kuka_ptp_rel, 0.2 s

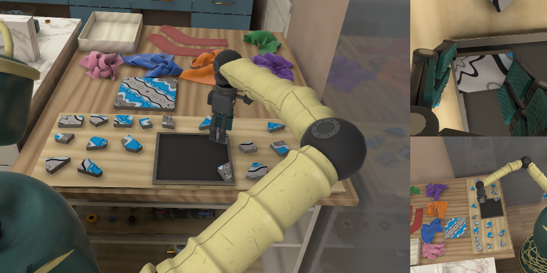R joints 116 17 69 87 116 80 -47, 775 68 880, 0 1 -100, -94 -34 0, 61. Torso joints 421. Base. Camera -63 -492 1615, 64 47 -60, 63 -77 6

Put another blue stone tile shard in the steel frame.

PTP_REL {A1 -0.12, A2 0.01, A3 -0.07, A4 0.17, A5 -0.11, A6 -0.18, A7 0.13}
GRIP(52.4)
